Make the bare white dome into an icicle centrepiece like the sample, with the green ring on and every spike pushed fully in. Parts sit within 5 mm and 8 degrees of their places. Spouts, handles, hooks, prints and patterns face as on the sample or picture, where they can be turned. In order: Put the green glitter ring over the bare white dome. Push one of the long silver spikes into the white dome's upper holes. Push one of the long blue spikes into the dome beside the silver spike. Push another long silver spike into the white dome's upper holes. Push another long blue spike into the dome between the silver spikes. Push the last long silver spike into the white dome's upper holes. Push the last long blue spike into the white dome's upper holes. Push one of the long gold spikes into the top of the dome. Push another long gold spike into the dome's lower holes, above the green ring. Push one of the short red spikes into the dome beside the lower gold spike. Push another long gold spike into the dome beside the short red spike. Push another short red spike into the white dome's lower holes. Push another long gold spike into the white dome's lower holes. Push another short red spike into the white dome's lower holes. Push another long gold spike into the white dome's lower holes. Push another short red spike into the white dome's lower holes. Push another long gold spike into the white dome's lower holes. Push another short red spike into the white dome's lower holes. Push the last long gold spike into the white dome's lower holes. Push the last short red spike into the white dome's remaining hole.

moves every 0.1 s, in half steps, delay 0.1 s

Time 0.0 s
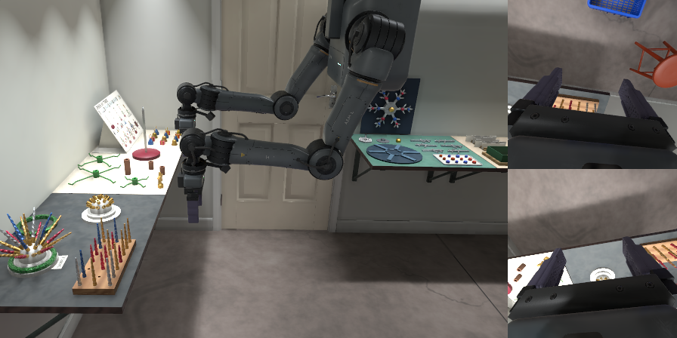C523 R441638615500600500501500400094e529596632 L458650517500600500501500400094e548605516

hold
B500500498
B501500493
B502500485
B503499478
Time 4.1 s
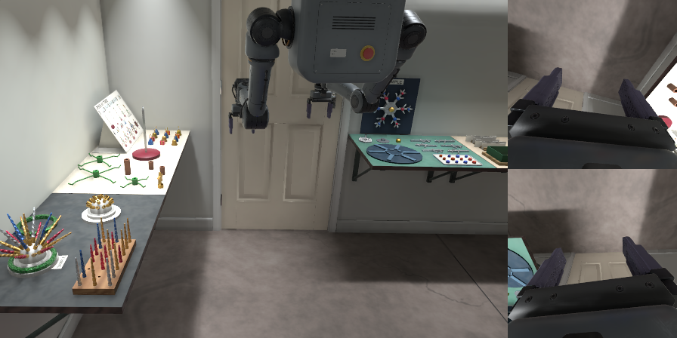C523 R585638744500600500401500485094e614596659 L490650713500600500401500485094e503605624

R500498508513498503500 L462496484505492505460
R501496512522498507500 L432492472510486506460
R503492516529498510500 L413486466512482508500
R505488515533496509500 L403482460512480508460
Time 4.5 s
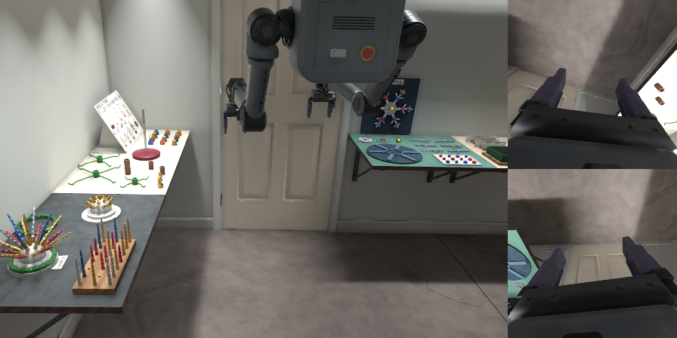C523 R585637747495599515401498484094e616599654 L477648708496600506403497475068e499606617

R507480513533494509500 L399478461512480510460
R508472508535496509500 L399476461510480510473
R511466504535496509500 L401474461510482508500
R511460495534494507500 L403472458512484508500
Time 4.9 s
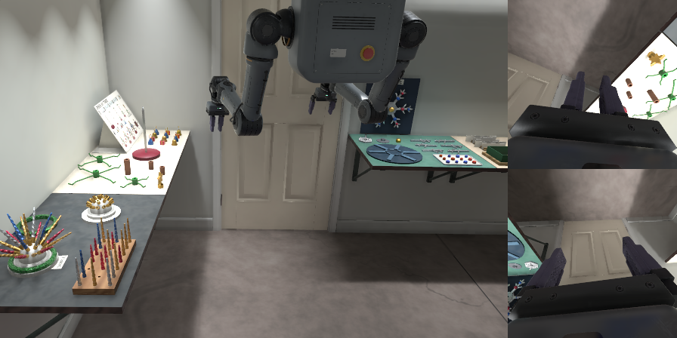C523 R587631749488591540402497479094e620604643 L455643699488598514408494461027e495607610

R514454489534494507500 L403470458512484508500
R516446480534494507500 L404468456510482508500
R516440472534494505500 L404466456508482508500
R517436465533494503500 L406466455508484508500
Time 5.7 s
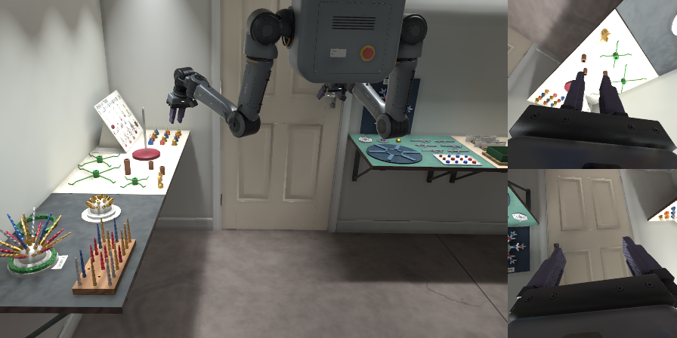C523 R594608736479565573404503471094e633609618 L413628680473593524421493440027e491607610

R503482487506498501500 L409458453508486507500
R501492494 L409458451508486507500
R502498498 L411458450508488508500
L413458448508488508500
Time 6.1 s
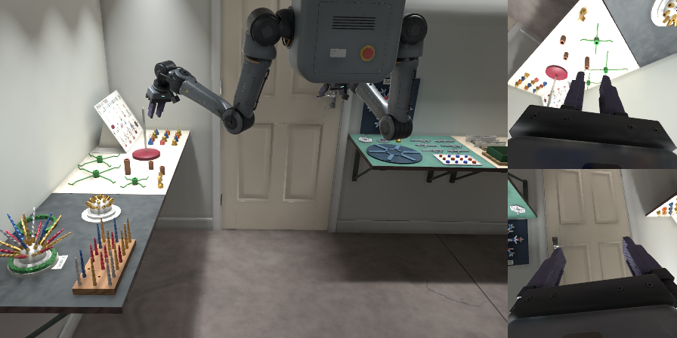C523 R594605734478563575405503470094e633609615 L395620671467591527427493432027e487605614

L414456447508488507500
L414456447508490507500
L414454445506490507500
L416454445506490507500
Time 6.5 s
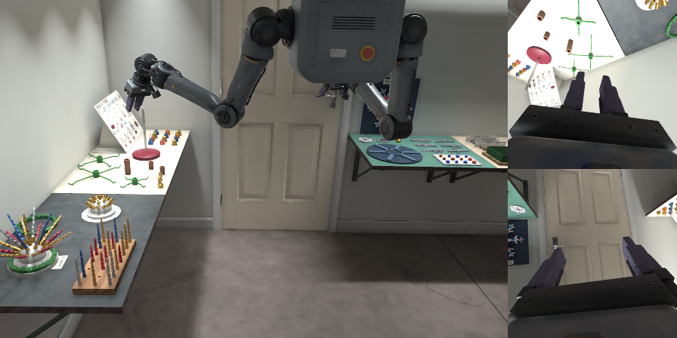C523 R594605734478563575405503470094e633609615 L374609658460587529433494426027e476599621

L416454443506490507500
L418456445505490505500
L419454442505490505500
L419454440506492507500
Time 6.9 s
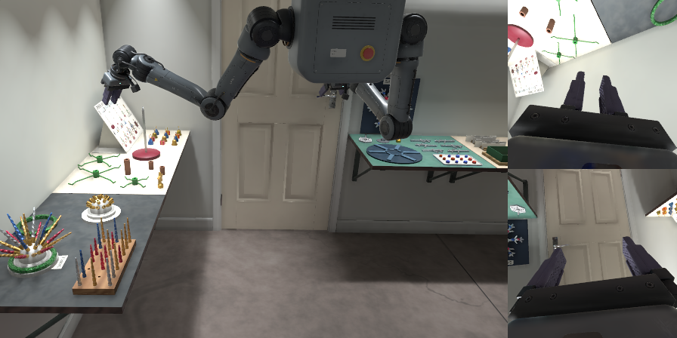C523 R594605734478563575405503470094e633609615 L355599646454584530439495421027e462592623

L421454440506492507500
L421454440506492507500
L421454438505492505500
L422456437505494505500
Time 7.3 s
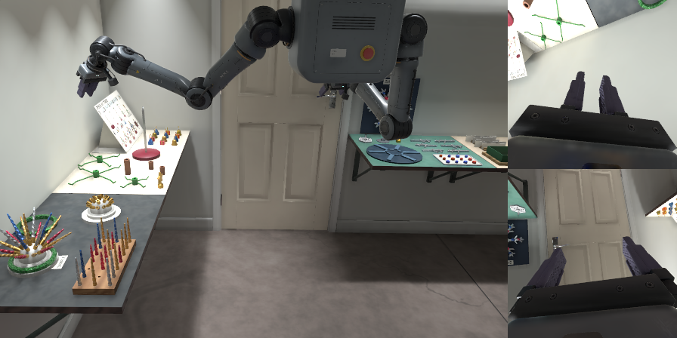C523 R594605734478563575405503470094e633609615 L338589633449580531444496417027e449581621

L422456435503494505500
L424456435503494505500
L424456433504494507500
L426460435504494507500
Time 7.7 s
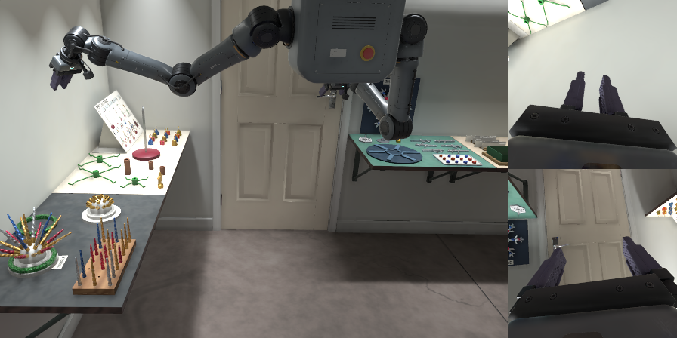C523 R594605734478563575405503470094e633609615 L320579619445577532447497415027e435567614

L431464438503494505500
L444472451503496503500
L462480467503496503500
L482492485
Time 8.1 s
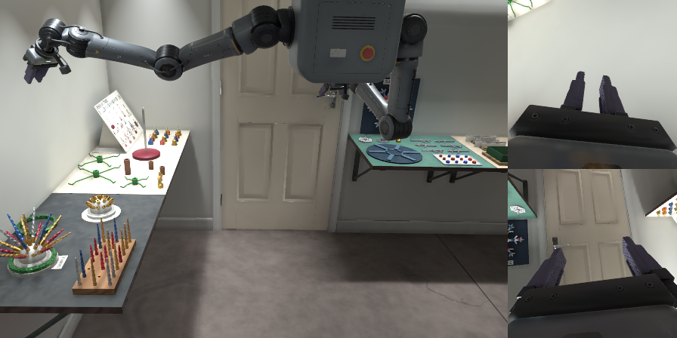C523 R594605734478563575405503470094e633609615 L308573608441574532450498413027e427553605

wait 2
L500500500
hold
R500504500 L500504500
R500510500e505510503 L500510500e500510502
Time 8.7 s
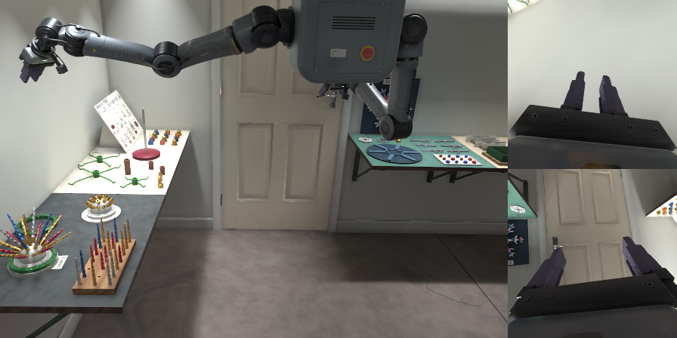C523 R594605734478563575405503470094e633609615 L307573607441574531451498413027e427553604

R500516500e505518503 L500516500e500518502
R500520500e500524502 L500522500e500524500
R500526500e498528500 L500526500e500528500
R500536500e500536500 L500534500e500536500
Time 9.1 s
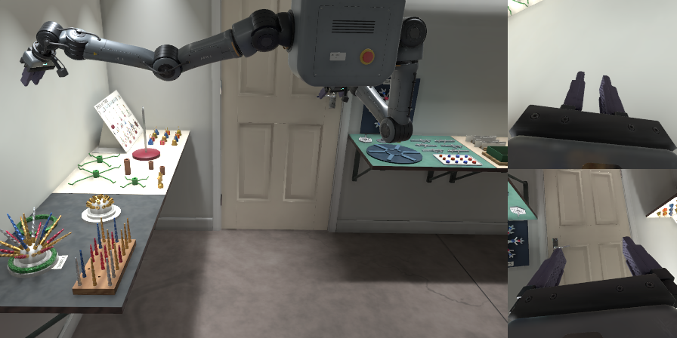C523 R594609734478563575405503470094e634614616 L307577607441574531451498413027e427558604

R500540500e500540500 L500540500e500540500
R500546500e502542498 L500546500e500544500
R500550500e503542495 L500550500e502546500
R500550500e503542497 L500550500e502546500
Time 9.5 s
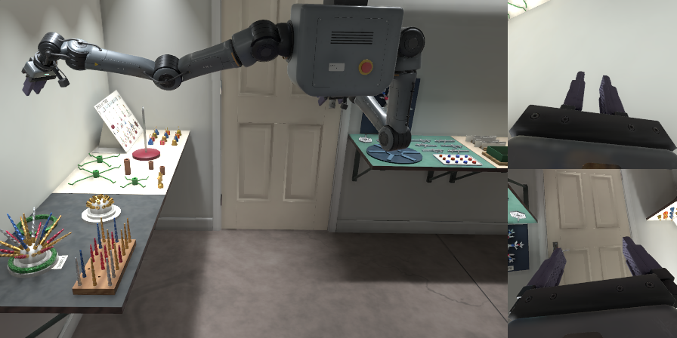C523 R594619734478563575405503470094e634623615 L307586607441574531451498413027e427567604

R500546500e502542498 L500546500e500544502
R500542500e500542500 L500542500e500542502
R500540500e500542500 L500538500e500540500
R500540500e500542500 L500540500e500540500
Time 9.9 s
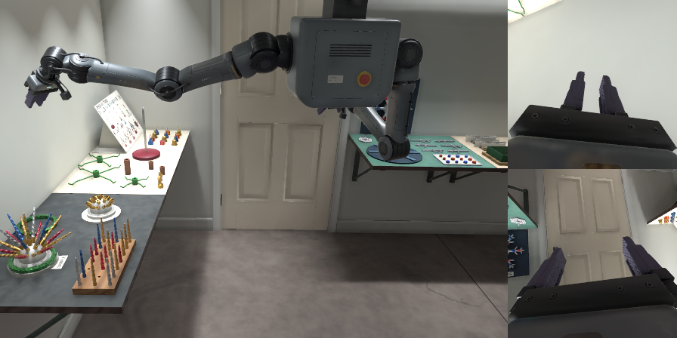C523 R594629734479563575405503470094e634632615 L307597607441574531451498413027e427576605

R500540500e500542500 L500540500e500542500
R500542500e500542500 L500542500e500542500
R500542500e500542500 L500544500e500542500
R500542500e500542500 L500542500e500542500
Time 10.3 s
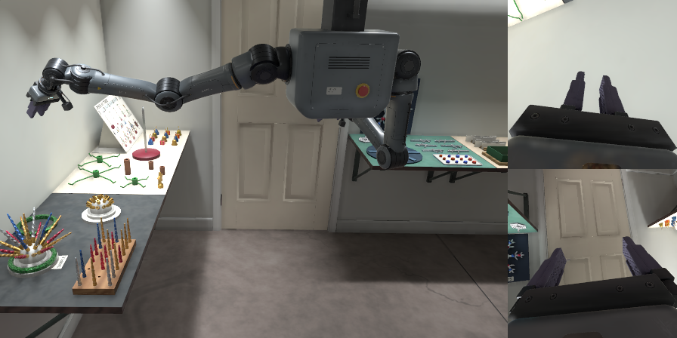C523 R594638734479563575405503470094e634641615 L307606607441574531451498413027e427586605

R500542500e500542500 L500542500e500542500
R500540500e500542500 L500540500e500540500
R500540500e500542500 L500538500e500540500
R500542500e500542500 L500540500e500542500
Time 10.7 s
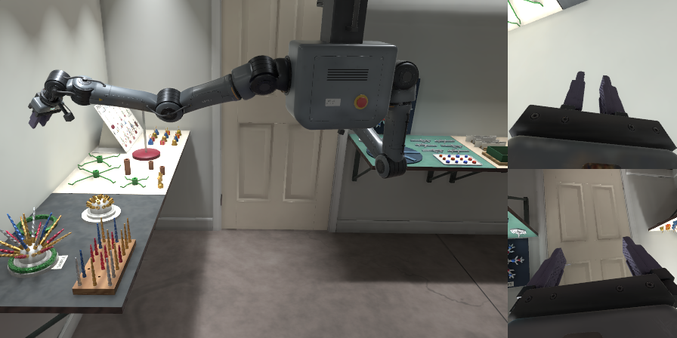C523 R594647734479563575405503470094e634650615 L307615607441574531451498413027e427595605

R500542500e500542500 L500542500e500542500
R500540500e498542500 L500542500e500542500
R500542500e500542500 L500542500e500542500
R500542500e500542500 L500542500e500542500
